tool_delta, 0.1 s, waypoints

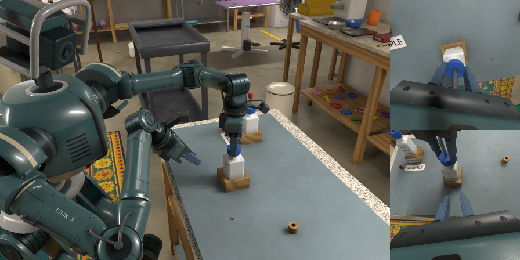R -21 535 758, 60 73 31, 46 0 -89, 25. L 102 552 828, 0 100 0, -17 0 -98, 40. Base. Camera 703, -2 50 86, 100 3 0

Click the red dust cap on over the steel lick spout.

R501500500500500500500 L501500500500500572489 B500500499
